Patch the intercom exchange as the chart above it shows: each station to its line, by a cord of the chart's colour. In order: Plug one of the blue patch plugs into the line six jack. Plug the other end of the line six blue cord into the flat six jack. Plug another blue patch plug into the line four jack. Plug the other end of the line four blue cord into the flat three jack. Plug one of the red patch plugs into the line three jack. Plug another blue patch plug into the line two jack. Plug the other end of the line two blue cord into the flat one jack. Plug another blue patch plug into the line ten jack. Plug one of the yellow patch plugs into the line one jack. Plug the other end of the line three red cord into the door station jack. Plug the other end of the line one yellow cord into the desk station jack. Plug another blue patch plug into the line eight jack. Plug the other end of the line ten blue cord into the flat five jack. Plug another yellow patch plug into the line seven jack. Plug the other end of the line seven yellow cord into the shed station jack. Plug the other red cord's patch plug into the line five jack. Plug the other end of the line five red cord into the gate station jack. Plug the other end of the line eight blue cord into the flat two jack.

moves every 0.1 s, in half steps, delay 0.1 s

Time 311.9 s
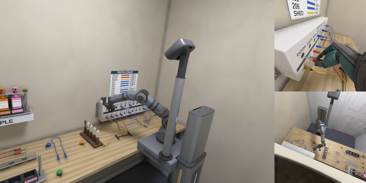C515 R453647587465582546580500560002t510528605i513549606m505537553e520584523

R489498514
R489498514
R489500514
R490498513
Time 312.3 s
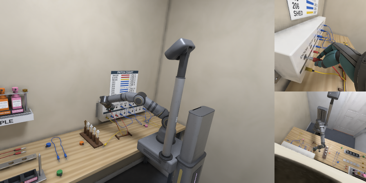C515 R451646589468583547583500556002t510528605i513549606m505537553e517590525

R493498510
R494498509t501513496
R494498509
R494500509t502514496i503487496
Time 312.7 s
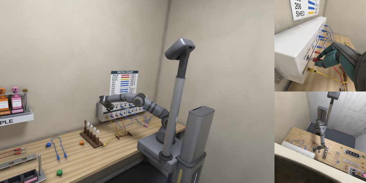C515 R450646590469583547583500556002t509529605i513550606m505537553e516592526

R494500509t503515495i503484494
R493500510t504516495i503482494m500501499
R493498510t504517494i502481492
R492498509t505518494i503479492
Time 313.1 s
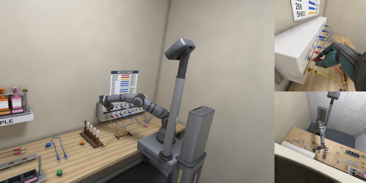C515 R450646591469583547583500556001t508530605i514550607m505538553e516593527

R492500509t506519493i503479491
hold
R496500507
hold
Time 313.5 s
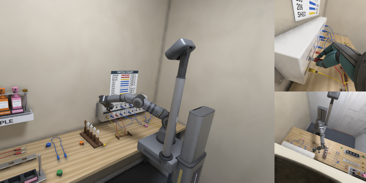C515 R449646592469583547583500556001t506531604i515550607m505538553e515595527

hold
Rt508518494
Rt509521492i501477489
R496500507t510523491i501475488
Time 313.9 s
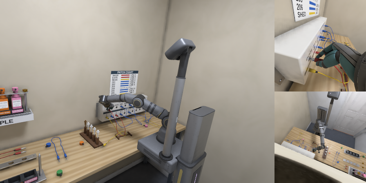C515 R449646592469583547583500556000t506531604i516550606m505538553e515595527

R494500509
R494502509t511524491
R494502509t511524490
R496500507
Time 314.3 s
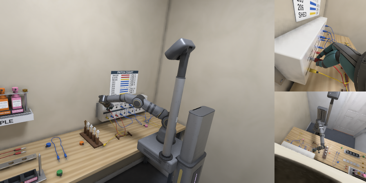C515 R448646592469582547583500556000t506531604i514549606m505538553e515596528

hold
R496500504
Rt512524490
hold
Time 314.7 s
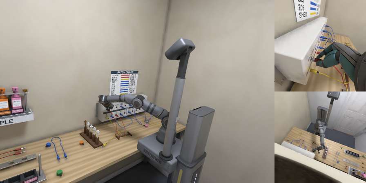C515 R448646593469583547583500556000t506531604i514549606m505538553e515596528

hold
hold
R500500503
hold
Rt513524490
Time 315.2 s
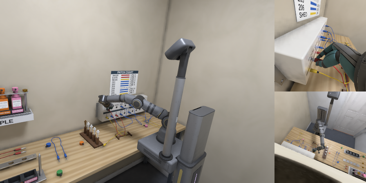C515 R448646593469583547583500556000t507531604i514549606m505538553e515597528

hold
R500500503500500500500t508515495i502485494
R499500504t501503499i500497499
Rt499499500i500501500
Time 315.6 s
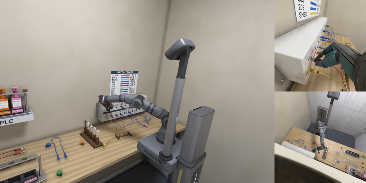C515 R448646593469583547583500556001t508531605i515549606m505538553e515596528

Rt499498500i499501500
Rt500498500i500501500
Rt500498500i499502500
Rt502493500i499506499m500499503
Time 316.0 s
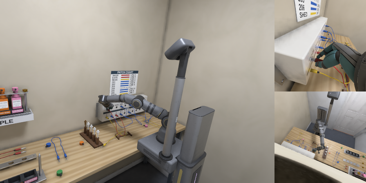C515 R448646593469583547583500556005t507528605i514552607m505538553e515597528

Rt504491500i499508499m500500505
Rt504493500i499505499m500500505
Rt503497500m500500505
Rm500499504
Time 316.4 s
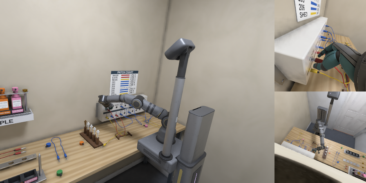C515 R448646593469582547583500556016t511520605i513559606m505538558e515597528

Rt501500500m500500502
R504500499501498501500t501500500m500500502
R511502491506492506500
R521504484512486511500
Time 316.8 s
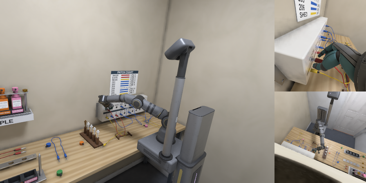C515 R448646593468582547583500556016t512520605i513559605m505537561e515597528

R527504478516482512500
R528506477517482514500m500499501
R527508478517480514500
R525508483514482514500
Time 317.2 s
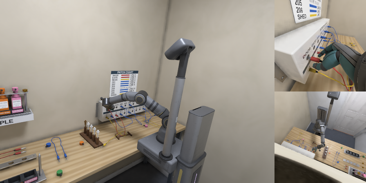C515 R451647590459576551577500563015t512520605i513559605m505537562e519586523

hold
hold
hold
hold
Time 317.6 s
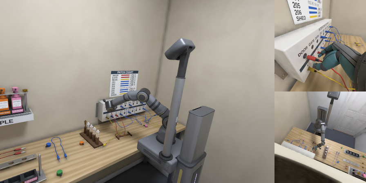C515 R453648588452571551573500568015t512520605i513559605m505536562e522580519

hold
Rt500503500i499498500
Rt500506500i499495500
Ri500495500
Rt500505500i501494500
Rt500505500i501494500
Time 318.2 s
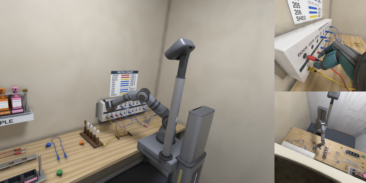C515 R453648588452571551573500568009t512525605i512555606m505536562e522580519

Rt500505500i500494500
Rt500505500i500494500
Rt500506500i501494500
Rt500506500i501494500
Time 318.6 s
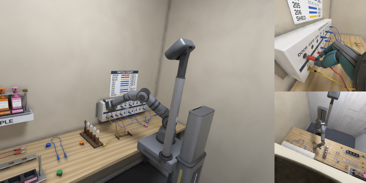C515 R453648588452571551573500568000t513530605i513549606m505536562e522580519

Rt501504498i501495498
Rt501513495i502486495m500500498
Rt502521492i504479491m500500497
Rt502523492i504479491
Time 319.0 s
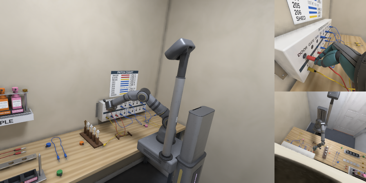C515 R453648588452571551573500568000t513531605i514545606m505536562e522580519

R496498504m500500497
R490498510t502522491m500500497
R486498517
R482500522t503522491m500500497
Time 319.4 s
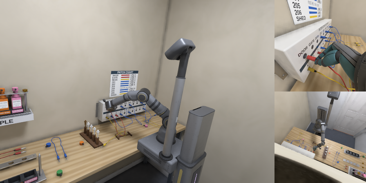C515 R453647588452571551573500568000t511532605i514545606m505536558e522580519

R478500526
R476500527
R476502527m500500498
R482502519
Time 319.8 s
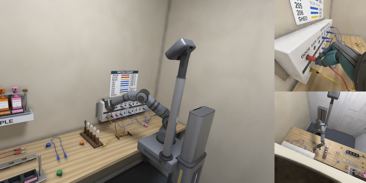C515 R451647590452571552573500568000t510532605i514545606m505536555e521582521

hold
Rm500501499
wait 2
R494500506t505520492i504480491
R501500499t504510496i502491496m500500503
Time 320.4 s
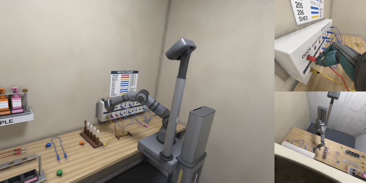C515 R451647591452571551573500568000t510532605i514545606m505537553e520583521

R504500496t503495499i500505499m500499507
R507498496t502488499i499512499m500499508
R510490493t502487500i499513499
R515484487m500500502
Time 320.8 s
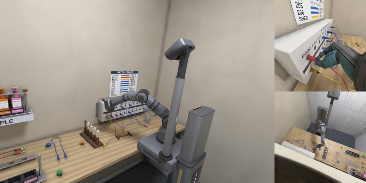C515 R451647590452571551573500568002t512528604i513550605m506536559e521582521

R524478476504494499500t500496500i500503500m500500501
R532476464507486496500
R539476451515470493500
R543480441520456491500
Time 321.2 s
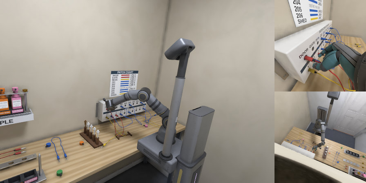C515 R453645587451570551571499570015t513520604i513559605m506536562e524577518

R541486434522440491500e566438449
R536496429522430491500e569442458
R528506427518424493500e567450471
R521514429511420494500e562458488
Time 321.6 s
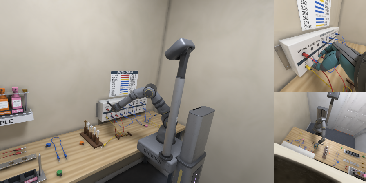C515 R459642577441567544549487586015t513520604i513559605m506536562e533568511

R514522428506418494500
R509530428503418491500
R506540428498418487500
R504546429498418484500
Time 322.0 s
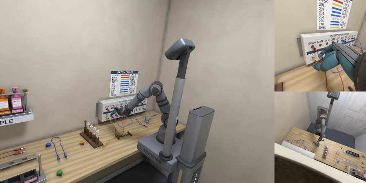C515 R461644565428567520509480598015t513520604i513559605m506536562e542562510

R503554431495418482500
R503560431497418480500
R503566433497418477500
R502570435497416477500
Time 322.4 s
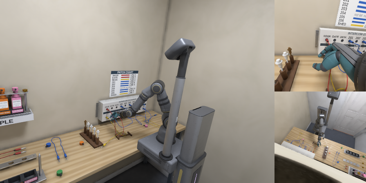C515 R461652553433573489466482592015t513520604i513559605m506536562e544561515

R498576436497416477500
R496580438497418480500
R495582439495422482500
R493582444494430483500
